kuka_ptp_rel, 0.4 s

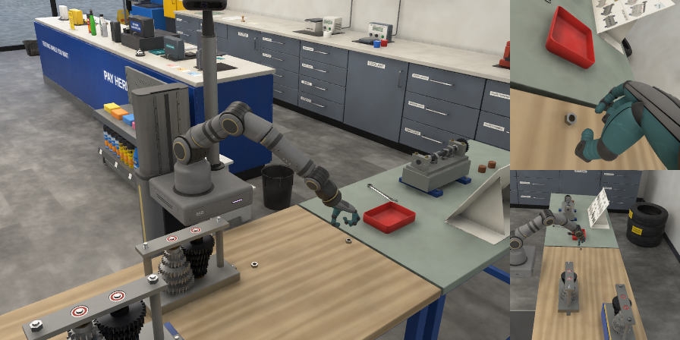R joints -11 48 22 85 12 19 -45, 524 308 886, -1 0 -100, 55 84 -1, 17, tips 14 19 90, 14 60 92, 5 37 62. Torso joints 573. Base. Camera 1488 -760 1733, -74 54 -41, 59 81 0

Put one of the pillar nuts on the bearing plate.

PTP_REL {A1 -1.84, A2 3.44, A3 0.02, A4 -4.86, A5 -0.95, A6 1.89, A7 -0.44}
GRIP(17.4)
